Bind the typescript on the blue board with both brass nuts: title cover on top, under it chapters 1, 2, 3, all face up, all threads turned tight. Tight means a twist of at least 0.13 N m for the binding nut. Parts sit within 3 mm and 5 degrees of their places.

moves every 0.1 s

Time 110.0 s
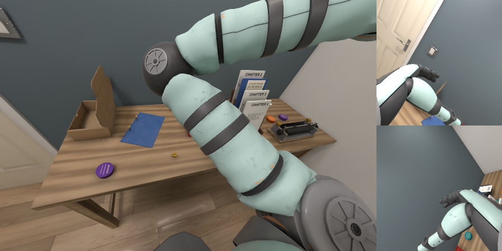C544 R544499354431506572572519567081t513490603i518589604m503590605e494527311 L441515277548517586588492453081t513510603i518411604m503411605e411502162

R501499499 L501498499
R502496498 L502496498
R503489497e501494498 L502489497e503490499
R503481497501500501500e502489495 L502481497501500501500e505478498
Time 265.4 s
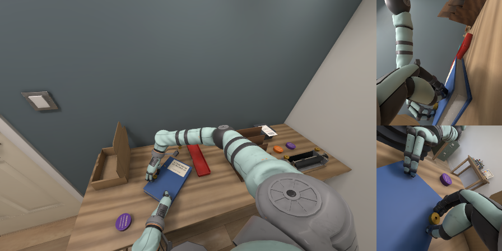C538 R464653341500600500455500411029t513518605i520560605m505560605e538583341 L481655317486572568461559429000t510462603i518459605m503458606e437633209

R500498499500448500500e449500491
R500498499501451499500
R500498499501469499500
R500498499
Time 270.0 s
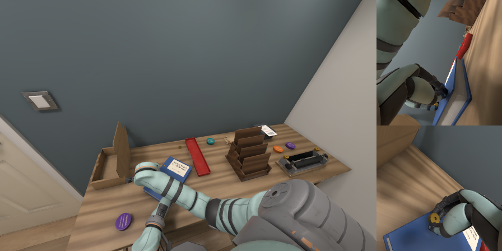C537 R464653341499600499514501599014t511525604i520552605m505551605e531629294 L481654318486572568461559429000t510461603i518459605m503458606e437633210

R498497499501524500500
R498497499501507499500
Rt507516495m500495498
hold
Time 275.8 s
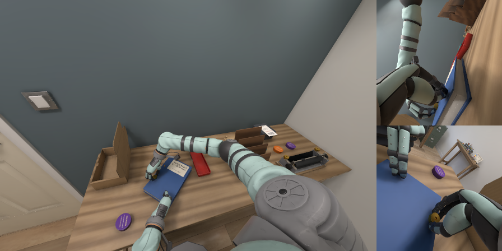C538 R464653341500600501425501434014t511526604i520553605m505553605e545596336 L481655317486572568461559430000t510461603i518459605m503458606e437633209

R500499499499525501500t504511497i499496499m500495498
R499499499499522500500i499497499e515498500
R499499499500522500500
R500499499500522500500m500496498
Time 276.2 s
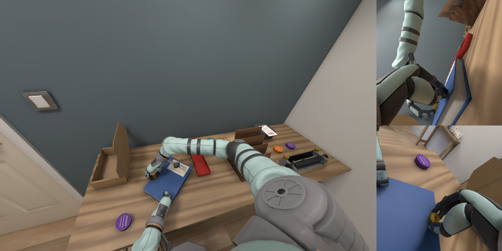C538 R463653341500600500407500463015t511526604i520553605m505552605e553595336 L481655317486572568461559430000t510461603i518459605m503458606e437633209

R500498499500518501500t504513496i499496499m500495498
R499499499500510501500t504512496
Rt504513496
Rt505515496i498495499m500494498
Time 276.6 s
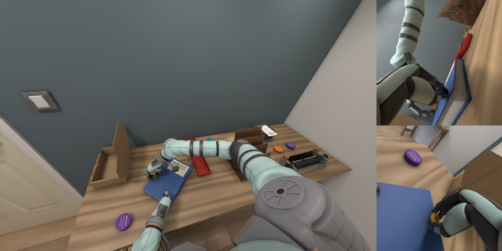C538 R463653341499600500403499475015t511525604i520553605m505552605e555595335 L481655317486572568461559430000t510461603i518459605m503458606e437633209

Rt505517495
Rt503510497i499497499m500496499
R500499499500497499500t501502500i500499500m500499500
R500499498500491499500t500499500i501500500m500501500
R500499498500479500500t500498500i501501500m500502500
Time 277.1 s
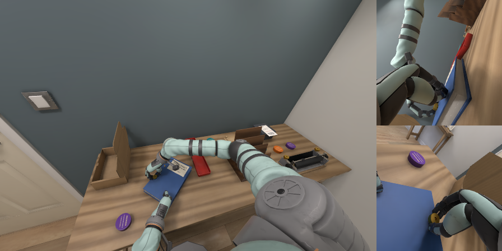C538 R463653341500600500406500466017t511524605i520554605m505553605e555595336 L481655317486572568461559430000t510461603i518459605m503458606e437633209

R501499498500468500500t500498500i500502500m500503500
R501499499500462500500t500498500i500503500m500503500
R500499500500460500500t500496500i500504500m500504500
R500498500500460500500i500502500
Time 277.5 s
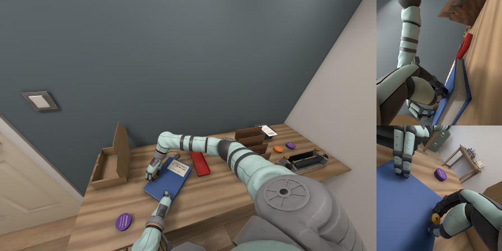C538 R464653341500600500440499420024t511521605i520557605m505557605e544595337 L481655317486572568461559430000t510461603i518459605m503458606e437633209

R500498500500467500500t501498500i500502500m500503500
R500498500501482500500
Rt502500500i500502500
hold
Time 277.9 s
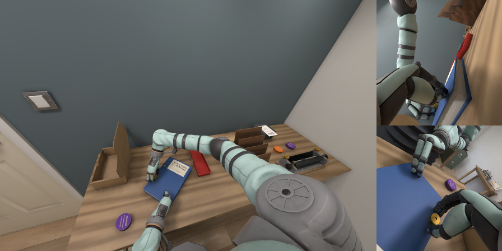C538 R464653341499600500460500408027t512519605i520559605m505559605e536593337 L481655317486572568461559430000t510461603i518459605m503458606e437633209

hold
Rt500505500i500496500m500495500
hold
Rt500505500i500496500m500495500
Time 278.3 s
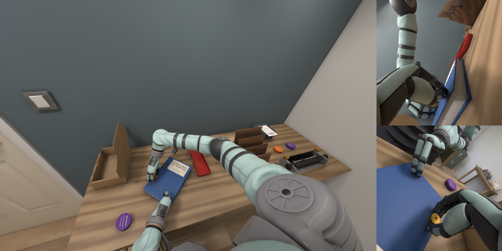C538 R464653341500600500460500408020t512523605i520556605m505555606e536593337 L481655317486572568461559430000t510461603i518459605m503458606e437633209

Rt500505500i500496500m500494500
Rt500499500i500496500m500494500
Ri500496500m500500499
Rt500505499i499499500m500497499
Rt501516495i499496498m499493496
Rt502522493i498492497m499489496
Rt502520493i498491497m499489495
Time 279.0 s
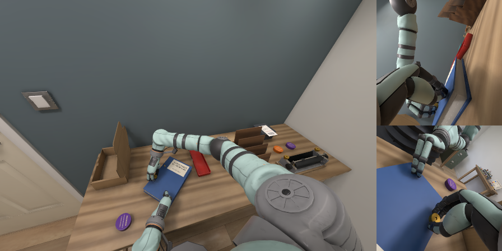C538 R464653341500600500460500408015t513526604i520553605m505553605e536593337 L481655317486572568461559430000t510461603i518459605m503458606e437633209

R500499499500502500500
R500499499500508500500t501518494
R500498499500513500500i499491497
R500498499500515500500
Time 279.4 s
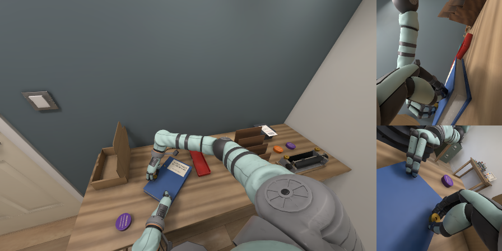C538 R464653341500600500448500415014t512526604i520552605m505552605e539594337 L481655317486572568461559430000t510461603i518459605m503458606e437633209

R500499499500515500500
R500499499500515500500
R500499499500515500500
R500499499500515500500t505521492m500489495
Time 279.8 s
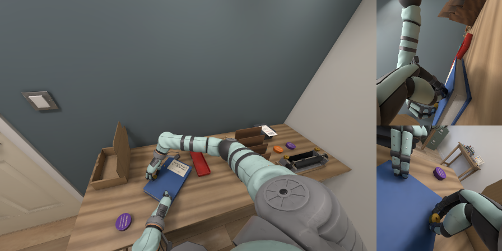C538 R464653341500600500430500429013t509526604i520551604m505552605e545595337 L481655317486572568461559430000t510461603i518459605m503458606e437633209

R500498499500514500500t506524491i498491497m500488495
R500498499500515501500t507526489i498490496m500486494
R499499499500515501500
R499499499500515500500
